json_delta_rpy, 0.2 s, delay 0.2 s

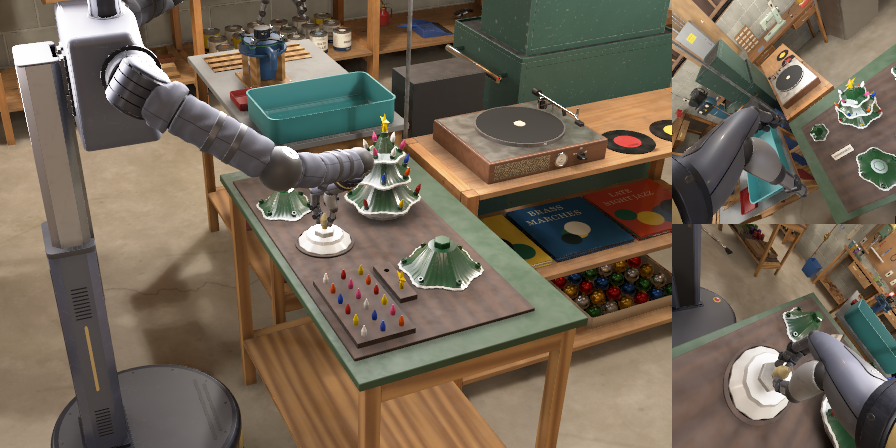R 510 -99 878, 0 -1 -100, -42 91 -1, 14, tips 14 31 124, 24 60 126, 6 60 125, -10 41 57, -21 41 52. L 520 241 1308, 0 0 -100, -100 0 0, 96, tips 15 12 123, 21 -106 124, 4 -106 125, -13 -107 122, -28 -104 102. Base. Camera -143 -1928 2037, 30 80 -52, 94 -35 -1

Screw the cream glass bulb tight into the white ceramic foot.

{"right": {"position": {"x": 0.0, "y": -0.3, "z": -0.5}, "rotation": {"roll": -0.3, "pitch": 0.2, "yaw": -16.3}, "grip": 0.00, "ring": {"ring_x": -0.4, "ring_y": 1.5, "ring_z": -0.7}}}
